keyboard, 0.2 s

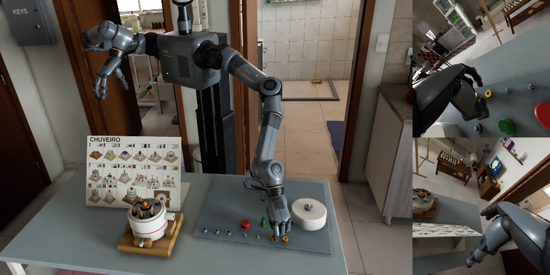R -410 426 1218, 0 100 0, -67 0 -74, 96, tips 17 -13 122, 29 106 123, 6 107 125, -18 107 121. L 169 844 812, 0 100 0, -16 0 99, 16, tips 17 -24 107, 26 -69 109, 6 -44 75, -13 -41 67. Camera 1717, -4 48 88, 100 8 0

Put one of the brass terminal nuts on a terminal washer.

L> w1
